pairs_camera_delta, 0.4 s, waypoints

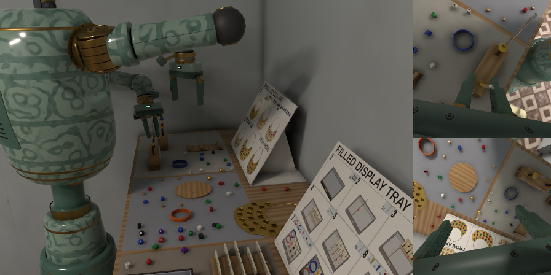R -64 -126 1321, 4 95 32, -71 -20 67, 110. L -207 -13 1566, 24 96 -16, -91 16 -39, 26. Base. Camera 591, -4 -95 -32

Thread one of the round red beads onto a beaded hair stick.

R: position x=+1 y=+4 z=-3 grip=-40 | L: position x=-1 y=-3 z=+3 rotation rx=+0.1 ry=+0.0 rz=+0.0 | base forward=+0 left=+0 turn_left=+0.0
